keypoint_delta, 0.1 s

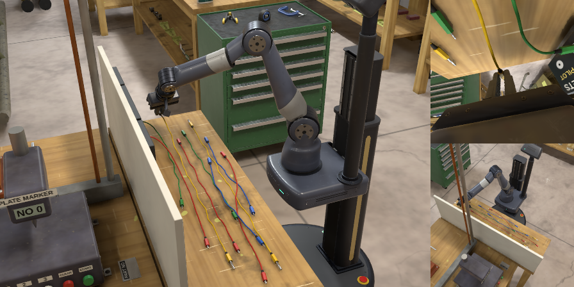R -243 977 1806, -26 82 50, -89 -1 -46, 11. Base. Camera 1051, -2 53 85, 100 3 0

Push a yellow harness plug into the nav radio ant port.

R490464506470501487493501491
